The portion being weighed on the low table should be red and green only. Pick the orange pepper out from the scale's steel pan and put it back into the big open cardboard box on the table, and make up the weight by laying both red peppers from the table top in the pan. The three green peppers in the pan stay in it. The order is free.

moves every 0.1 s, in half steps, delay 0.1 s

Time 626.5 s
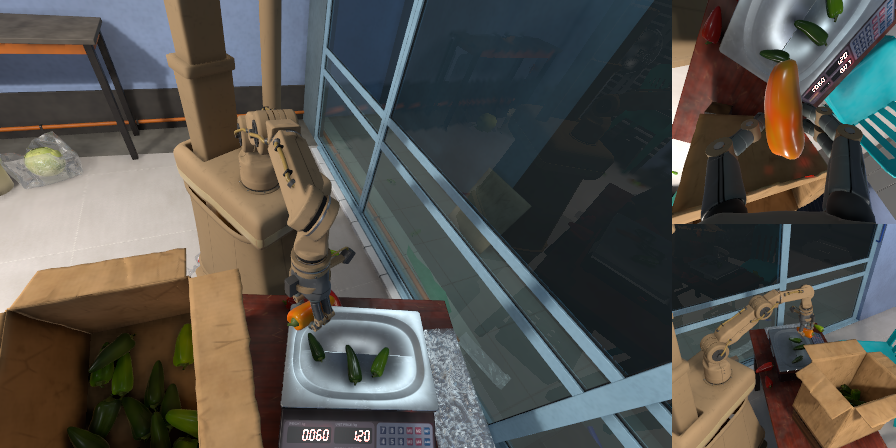C547 R504627312505599487561486422031t500477622i510522623m490522623e484575370

R437444474491550493500
R434456475493550492500
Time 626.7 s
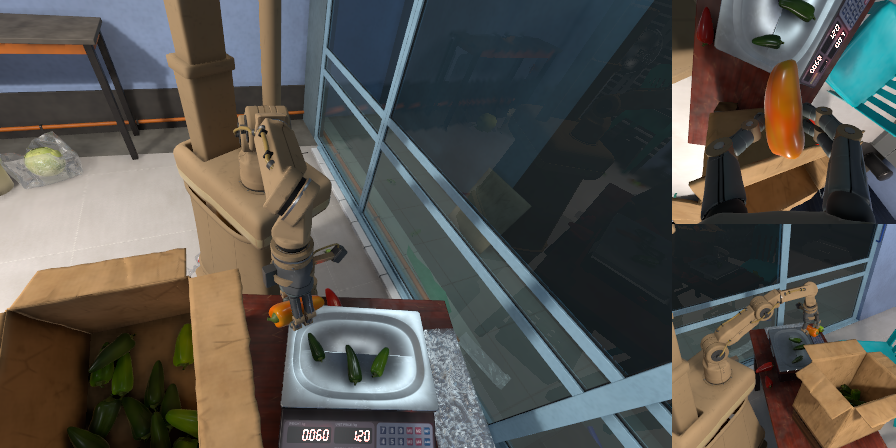C547 R498620309506598482545481413031t500477622i510522623m490522623e481573369

R432466476494548494500
R430478476494548494500
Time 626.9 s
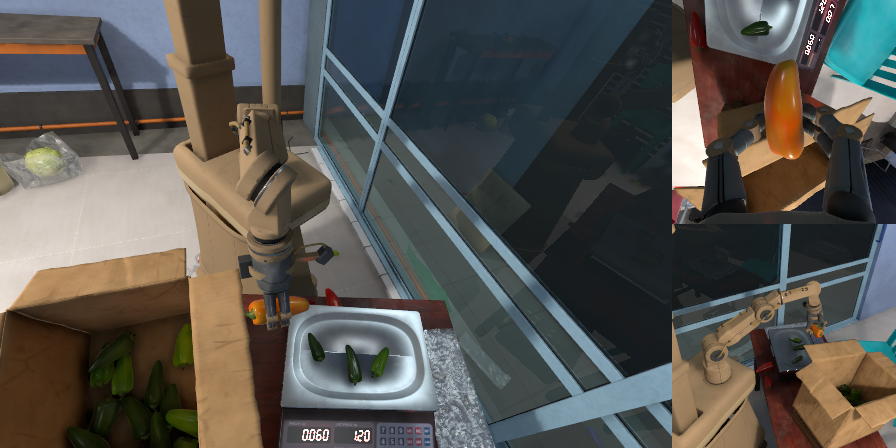C547 R490615306505598478526478406031t500477622i510522623m490522623e478573369

R426488478493550492500
R425494480493550492500
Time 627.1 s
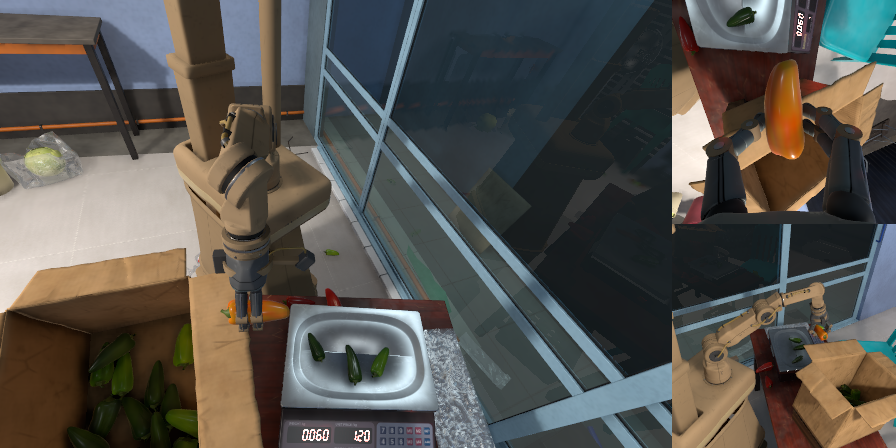C547 R482613303504597475508475403031t500477622i510522623m490522623e474573368

R426500482493550492500
R423506481491548493500
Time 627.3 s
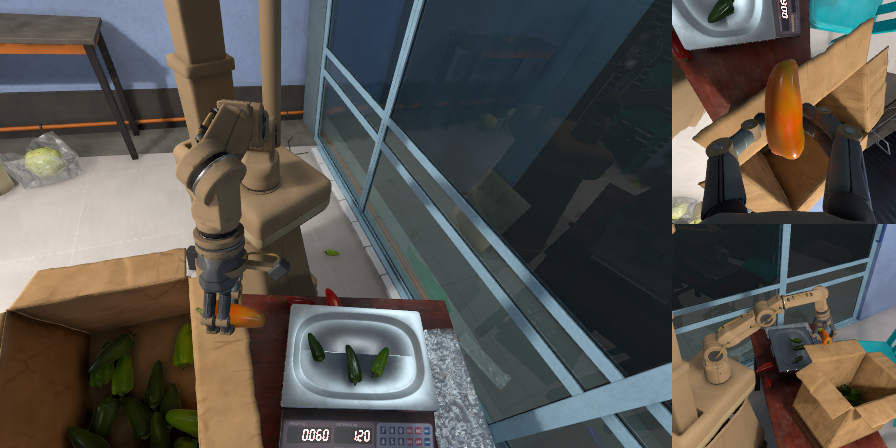C547 R473612301502596472488473405031t500477622i510522623m490522623e471572368

R421508481491548493500
R422512483493550492500
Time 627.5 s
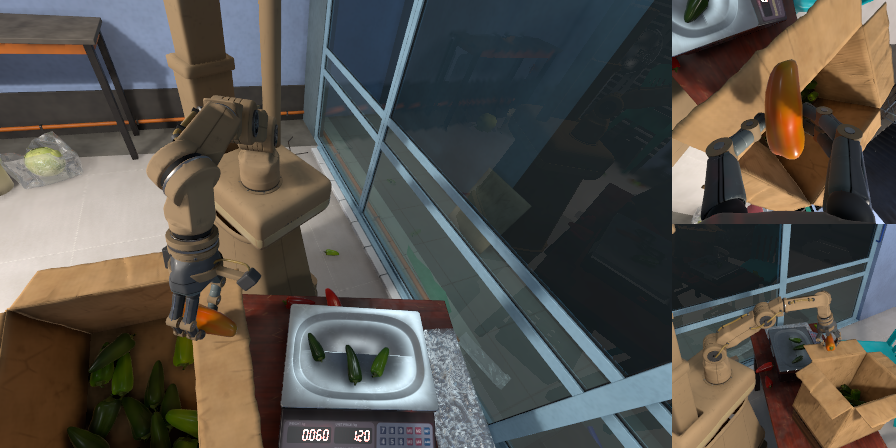C547 R465613299500595469469470410031t500477622i510522623m490522623e467572369

R422516483493548492500
R424516483491546493500
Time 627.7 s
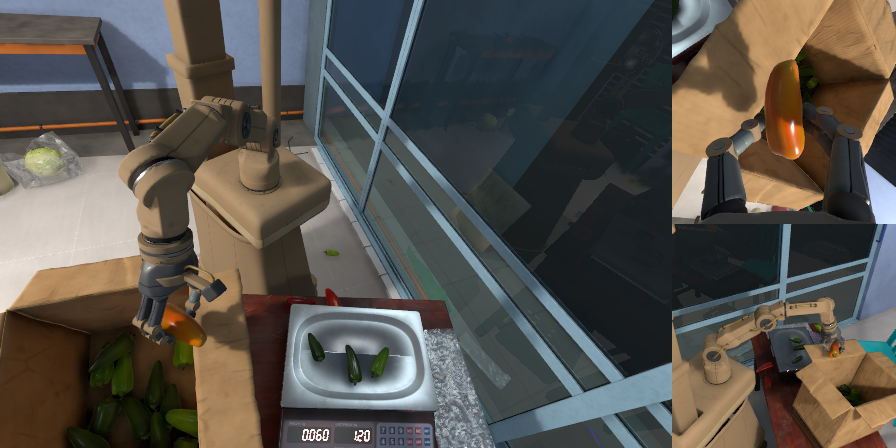C547 R456615298497594467451470418031t500477622i510522623m490522623e463572368

R431514484491542493500
R449512488494532494500
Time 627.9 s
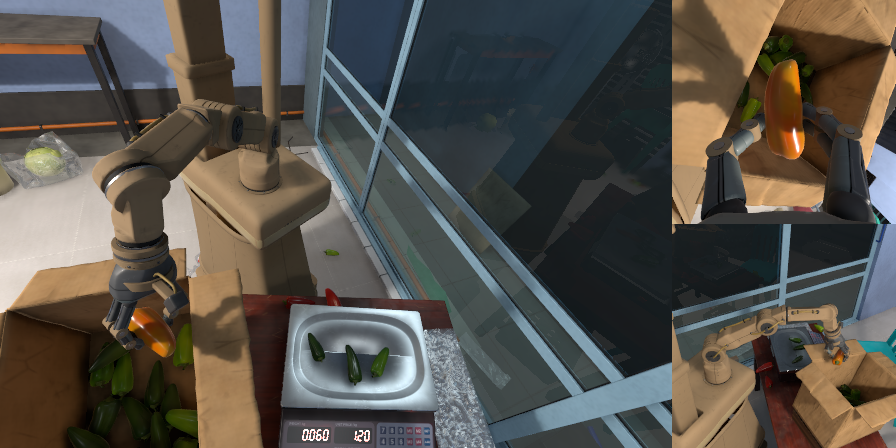C547 R447616296494593464437469429031t500477622i510522623m490522623e460574368

R468508492497520497500
R483504495497510499500
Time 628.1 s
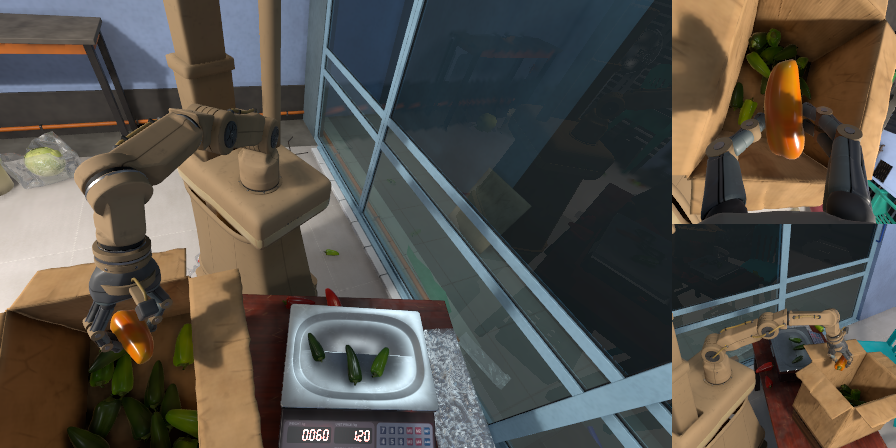C547 R442618295493593463429469437031t500477622i510522623m490522623e457576367

hold
hold
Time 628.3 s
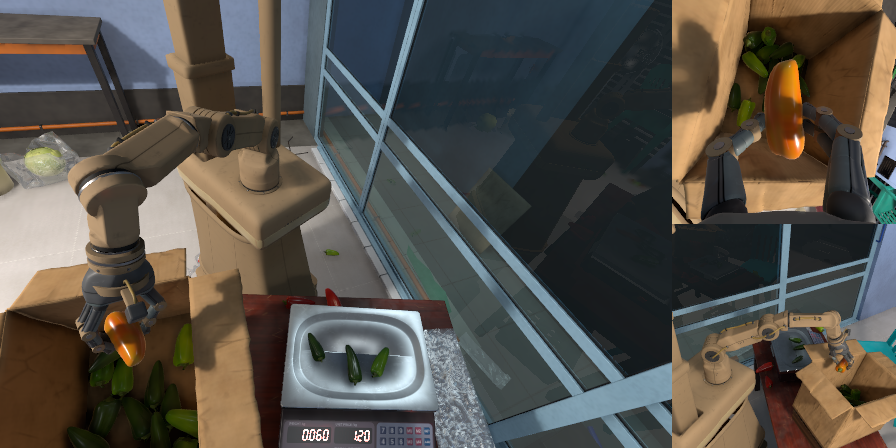C547 R440618294492592463427469439031t500477622i510522623m490522623e456577366

R502500499501500502500
hold
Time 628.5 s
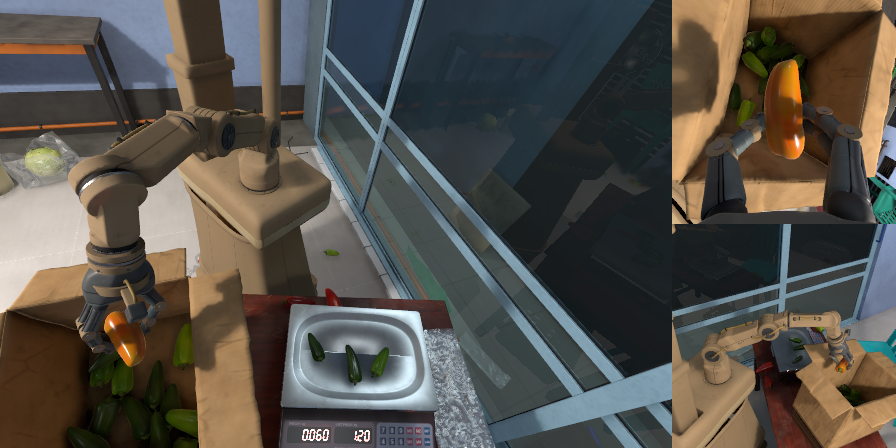C547 R441618294492592463427469439031t500477622i510522623m490522623e456577366

hold
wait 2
R503518501504500499500
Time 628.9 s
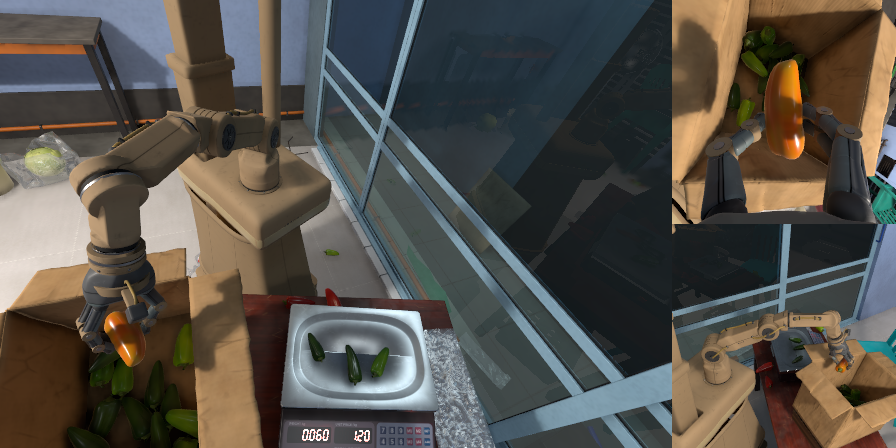C547 R441618294491592463427469439031t500477622i510522623m490522623e457577366

R501540502508498499500
R499562504512496498500
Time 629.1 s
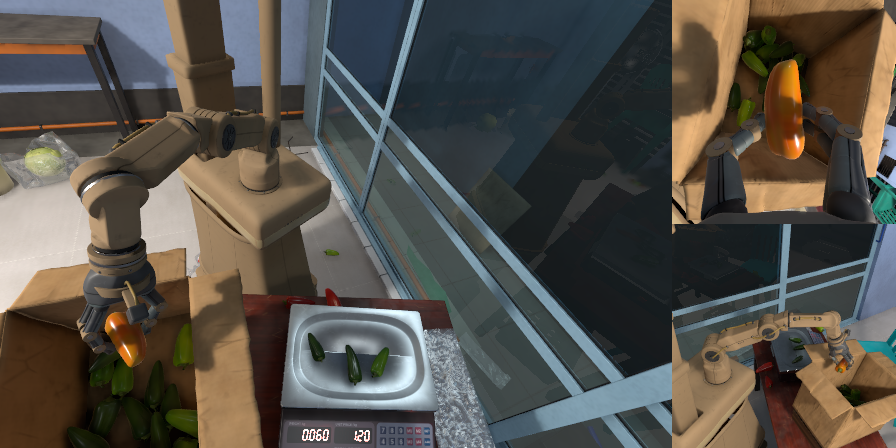C547 R441620295492593464427470439031t500477622i510522623m490522623e457577366

R500580506516496498500
R500590511516496498500
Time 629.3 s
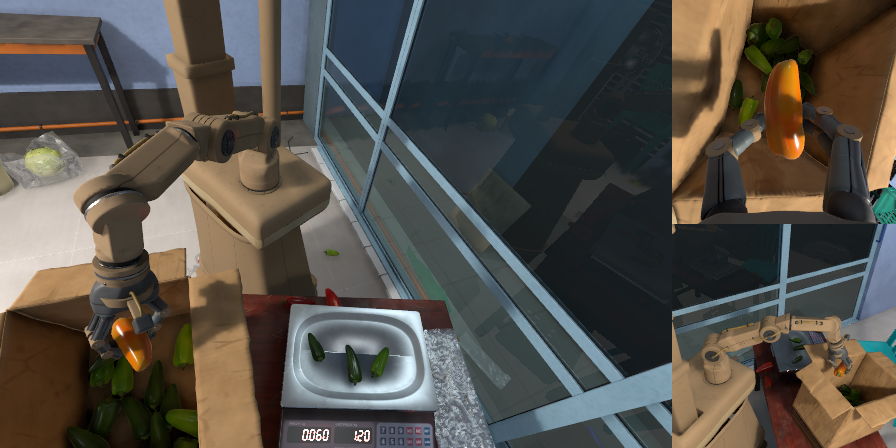C547 R441626295493595468428473436031t500477622i510522623m490522623e456580365

R500594513516494498500
R501594515516494498500
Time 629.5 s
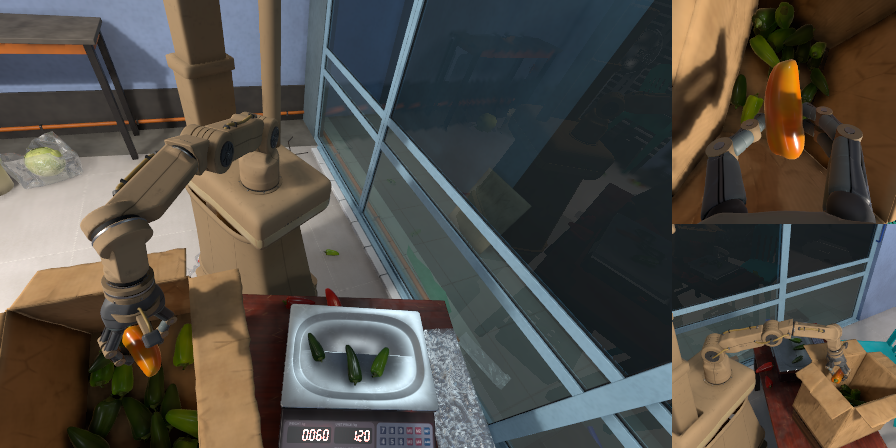C547 R441637296494596474429478433031t500477622i510522623m490522623e456584363

R502592516516496498500
R500588519514496497500
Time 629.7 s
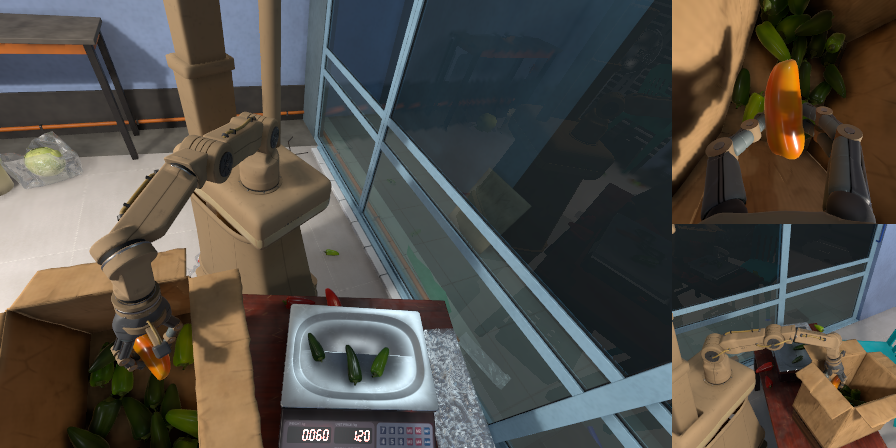C547 R441647298495598480430483430031t500477622i510522623m490522623e455589361

R500582519512494498500
R501562515510496499500
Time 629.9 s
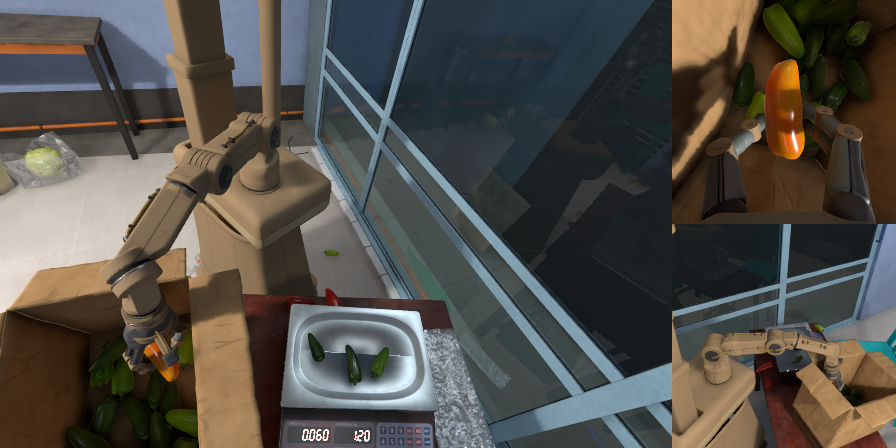C547 R441657300497599486431487428031t500477622i510522623m490522623e455595360

R501536508506498500500t500506499i500494499m500495499
R501518504t500502500i500498500m500498500
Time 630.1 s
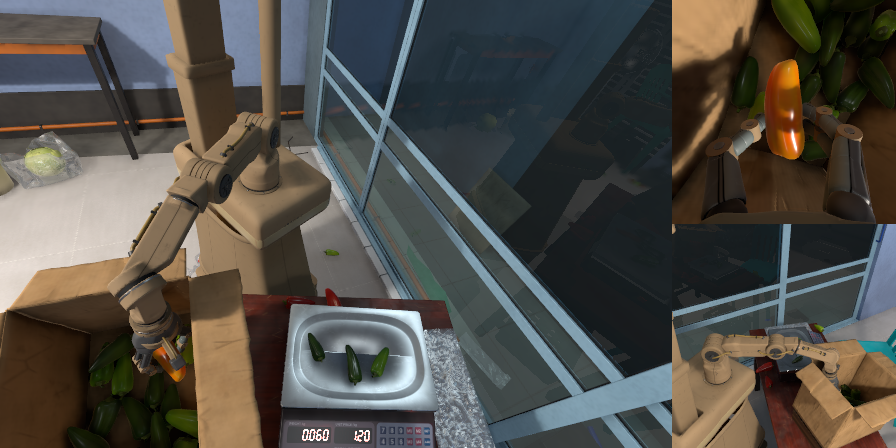C547 R441665302497599490432491427031t500477622i510522623m490522623e454600359

R501508502t500499500i500501500m500501500
Ri500502500
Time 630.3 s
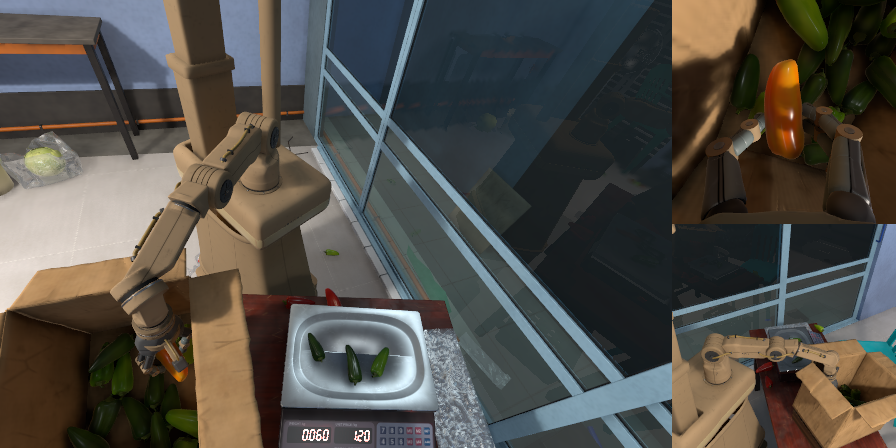C547 R441667303497600491433492426032t500476622i510522623m490523623e454602359

R500502500t500499500i500502500m500502500
Rt500498500i500502500m500503500
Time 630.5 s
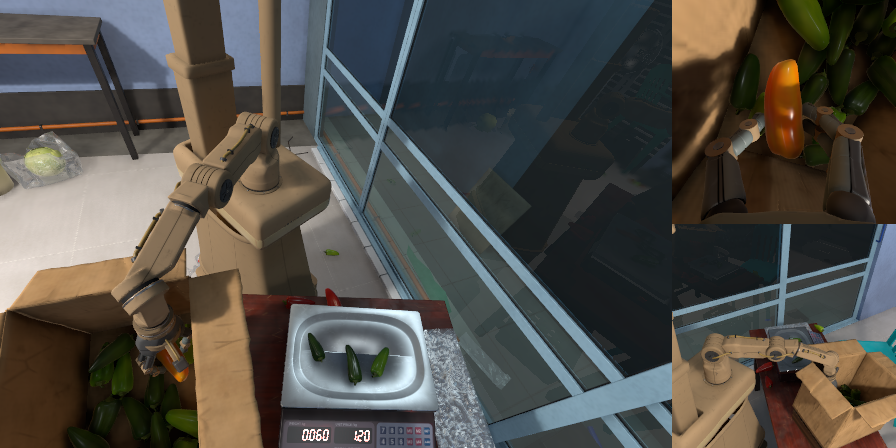C547 R441668303497600491433492426034t500475622i510524623m490524623e454601359

Rt500494500i500505500m500506500
Rt500489500i500510500m500510500
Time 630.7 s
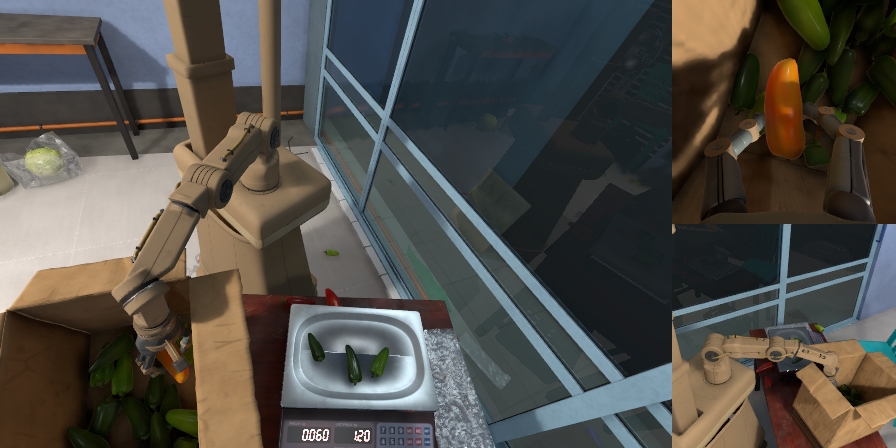C547 R441668303497600491433492426036t500474622i510525623m490525623e454602359

Rt500491500m500508500
R502500499
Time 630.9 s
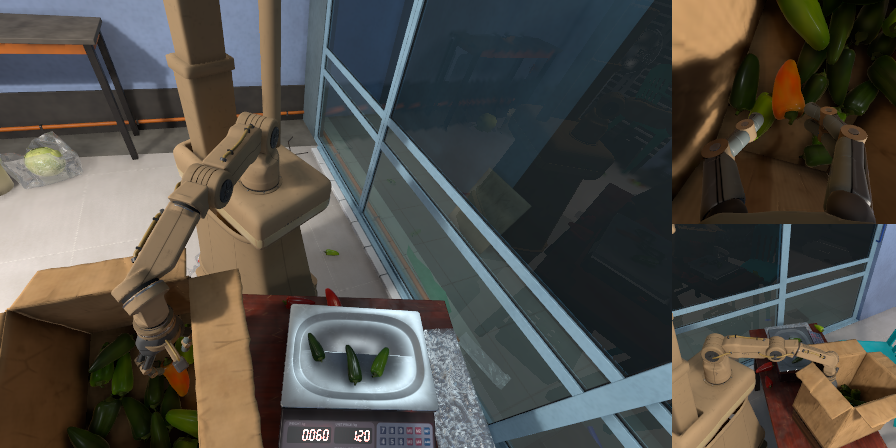C547 R441668303497600491433491426045t500470622i510529623m490529623e454602359

hold
R501488496
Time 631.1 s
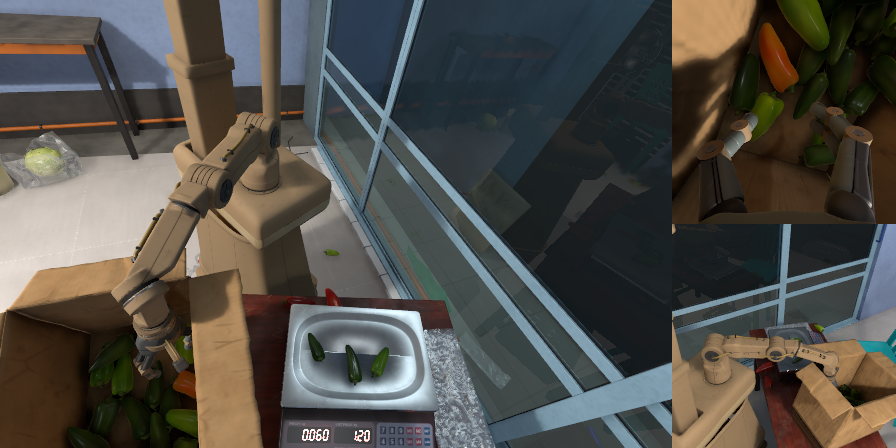C547 R441668303497600491433491426054t500465622i510533623m490534623e454602359

R499472492496500499500
R499448485492502501500
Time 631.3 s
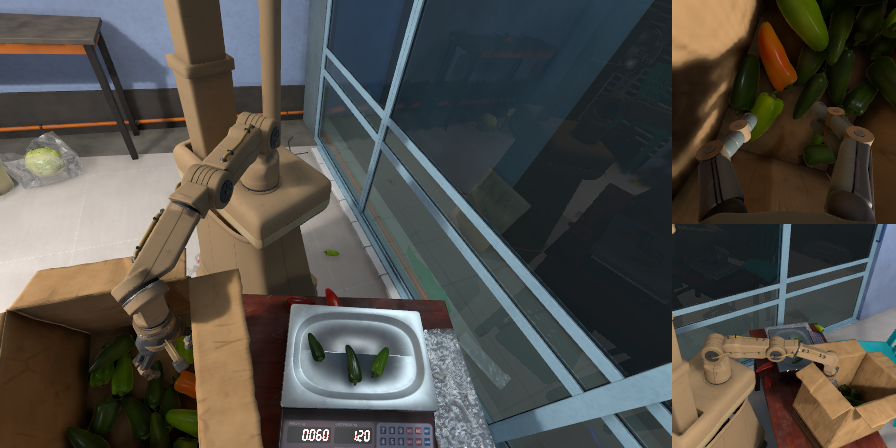C547 R441667303497600491433491426055t500464622i510534623m490534623e454602359

R497422480488502502500
R499406479484502504500
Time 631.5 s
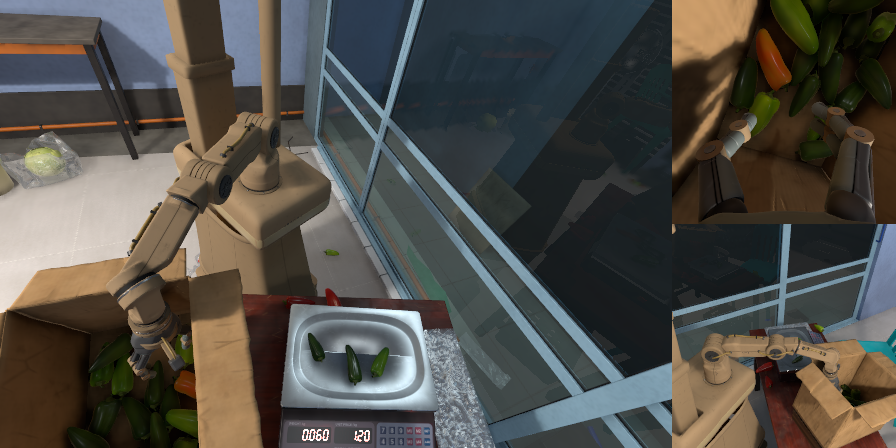C547 R440661301497599488432489427056t500464622i510534623m490534623e454598360

R500398481484504504500
R500396489488504502500
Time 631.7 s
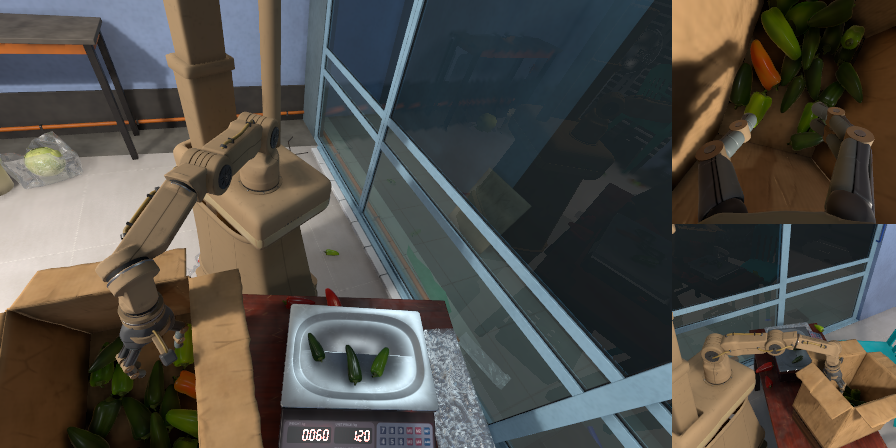C547 R440651299496598482432484429056t500464622i510534623m490534623e455592361

R504396501490504501500
R511400519492504501500
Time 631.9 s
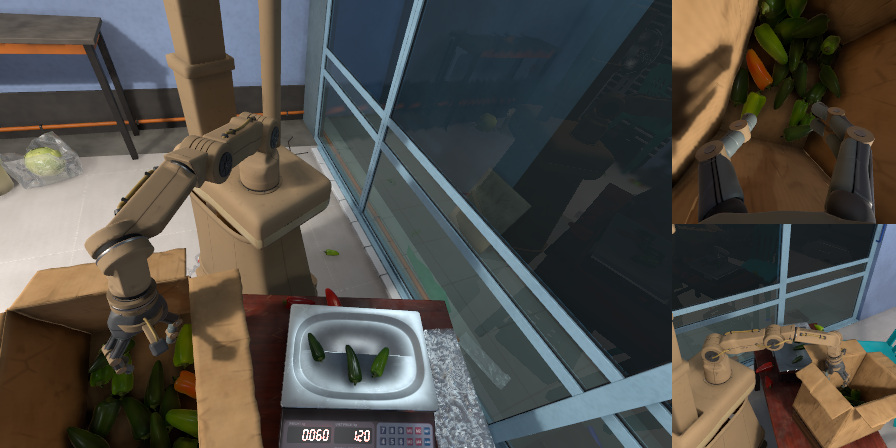C547 R440639297495597477431480430056t500464622i510534623m490534623e455587362

R516406539496504499500
R521418558501504497500
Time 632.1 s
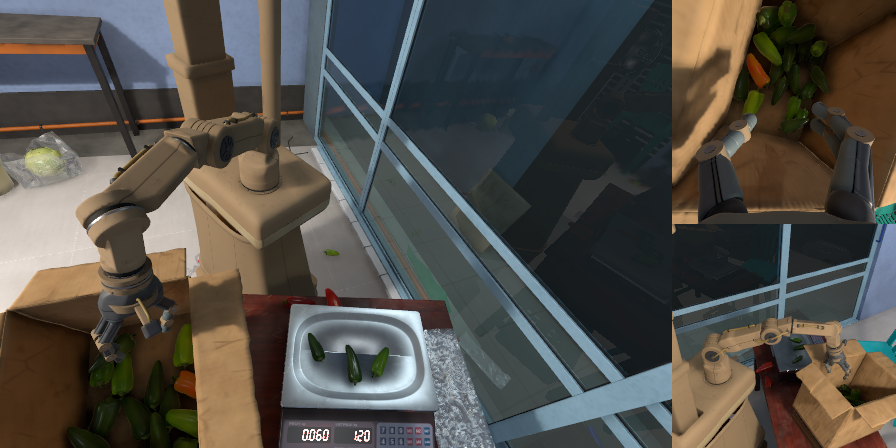C547 R441628299494596474430477432056t500464622i510534623m490534623e456578366

R526432573508504497500
R535452585511502496500
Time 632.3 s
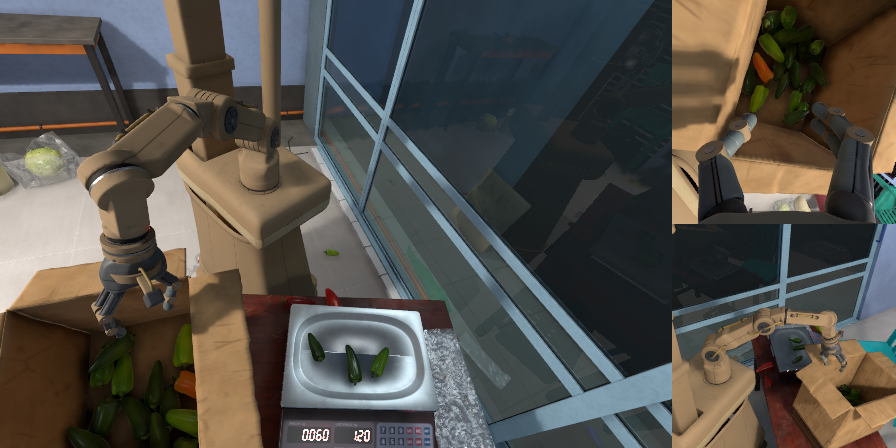C547 R443618305494596473429477434056t500464622i510534623m490534623e458569372

R543472591513502495500
R549494591517504494500
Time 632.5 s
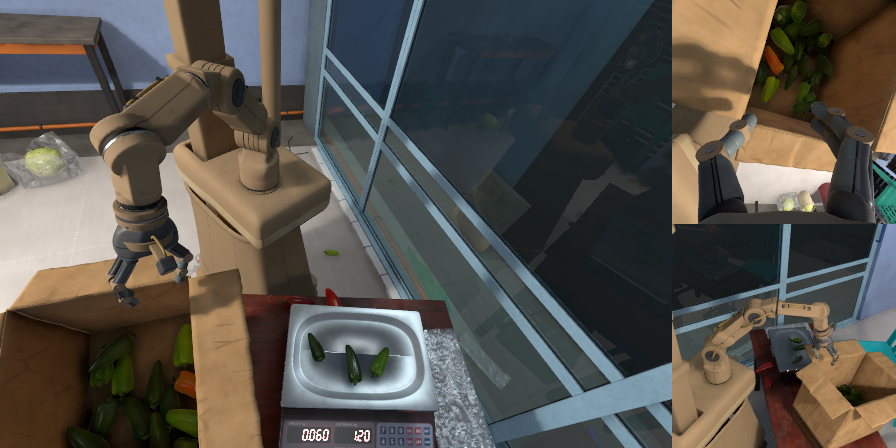C547 R447612314495597476428480434056t500464622i510534623m490534623e460561380

R554514587519502493500
R559532581521500494500
